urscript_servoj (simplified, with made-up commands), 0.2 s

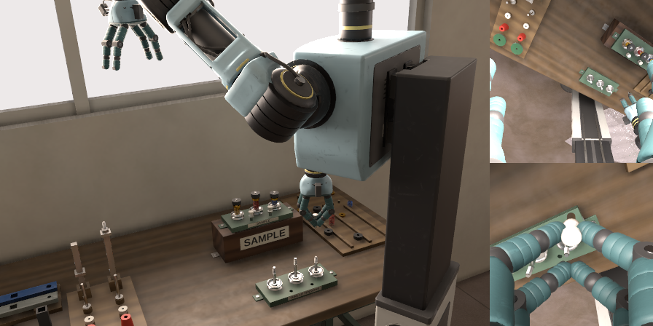R joints 2 48 -59 137 25 -94 -146, 209 -141 154, -1 0 -100, -82 -58 1, 6, tips 19 -11 130, 19 11 130, -19 6 129, -19 -6 128. L joints 131 5 -128 43 -40 101 -62, 559 115 606, 0 0 -100, 0 -100 0, 112, tips 19 66 131, 19 -66 131, -19 -66 131, -19 66 131. Torso joints 832. Base. Camera -323 847 777, 57 -73 -37, -80 -59 -5
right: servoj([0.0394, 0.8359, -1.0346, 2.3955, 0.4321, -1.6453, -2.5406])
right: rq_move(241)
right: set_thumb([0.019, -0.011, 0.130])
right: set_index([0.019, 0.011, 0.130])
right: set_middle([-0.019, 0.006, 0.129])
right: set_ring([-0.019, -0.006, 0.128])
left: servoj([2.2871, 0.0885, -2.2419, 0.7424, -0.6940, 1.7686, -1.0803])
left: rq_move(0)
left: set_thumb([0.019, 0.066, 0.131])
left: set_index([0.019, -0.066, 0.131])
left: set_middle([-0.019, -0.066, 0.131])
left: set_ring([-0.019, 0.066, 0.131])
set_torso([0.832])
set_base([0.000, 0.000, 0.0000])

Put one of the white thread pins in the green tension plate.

right: servoj([0.0891, 0.6256, -1.2563, 2.2938, 0.2775, -1.7121, -2.6392])
right: rq_move(255)
right: set_thumb([0.019, -0.003, 0.126])
right: set_index([0.019, -0.003, 0.123])
right: set_middle([-0.019, -0.004, 0.123])
right: set_ring([-0.019, 0.004, 0.123])
